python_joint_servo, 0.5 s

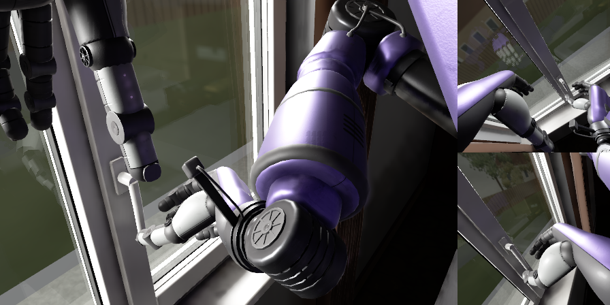R joints 119 18 -103 134 -123 117 20, 675 -106 1244, 82 28 -50, 32 -95 0, 58, tips 26 40 218, 37 124 220, 7 124 219, -22 125 213, -48 129 191. L joints 143 25 -85 101 104 -98 78, 558 66 1510, 0 0 -100, -100 0 0, 168, tips 26 19 216, 37 -182 218, 7 -183 219, -22 -184 213, -49 -181 180. Torso joints 475. Camera 207 243 1657, 58 -68 -45, -78 -62 -6
right.servo_j([2.074, 0.311, -1.789, 2.335, -2.153, 2.043, 0.348])
right.gripper.move(0.058)
right.move_thumb(0.026, 0.040, 0.218)
right.move_index(0.037, 0.124, 0.220)
right.move_middle(0.007, 0.124, 0.219)
right.move_ring(-0.022, 0.125, 0.213)
right.move_little(-0.048, 0.129, 0.191)
left.servo_j([2.499, 0.430, -1.482, 1.764, 1.813, -1.712, 1.360])
left.gripper.move(0.168)
left.move_thumb(0.026, 0.019, 0.216)
left.move_index(0.037, -0.182, 0.218)
left.move_middle(0.007, -0.183, 0.219)
left.move_ring(-0.022, -0.184, 0.213)
left.move_little(-0.049, -0.181, 0.180)
torso.move(0.475)

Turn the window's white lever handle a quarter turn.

right.servo_j([2.138, 0.283, -1.882, 2.295, -2.141, 1.944, 0.380])
right.gripper.move(0.045)
right.move_thumb(0.027, 0.047, 0.218)
right.move_index(0.037, 0.116, 0.220)
right.move_middle(0.007, 0.117, 0.219)
right.move_ring(-0.022, 0.119, 0.213)
right.move_little(-0.048, 0.123, 0.191)
left.servo_j([2.500, 0.429, -1.482, 1.761, 1.813, -1.713, 1.358])
torso.move(0.474)
